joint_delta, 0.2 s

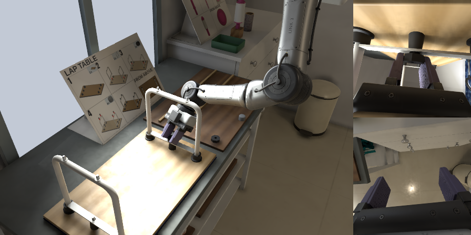R joints -56 41 14 137 -152 55 15, 201 -377 220, 42 6 -91, 14 -99 0, 94. L joints -24 34 -3 95 -12 -71 101, 259 543 71, 13 65 -75, -98 20 0, 32. Torso joints 543. Base. Camera -226 1188 760, 46 -65 -60, -81 -58 1

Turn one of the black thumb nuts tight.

R500500501500499500500500 L475527487512502560470468 B500500500
